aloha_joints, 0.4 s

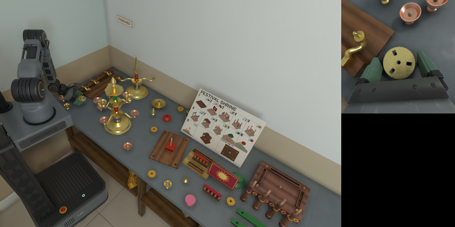R joints -55 62 119 -94 46 1, 361 198 787, 62 -37 -70, -51 -86 0, 84. Torso joints 575. Base. Camera -99 -1030 1879, 55 46 -70, 71 -70 9
[-0.964, 1.083, 2.071, -1.648, 0.802, 0.013, 0.89, 0.575, 0.000, 0.000, 0.000]

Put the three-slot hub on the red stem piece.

[-0.964, 1.083, 2.072, -1.651, 0.802, 0.014, 0.63, 0.575, 0.000, 0.000, 0.000]
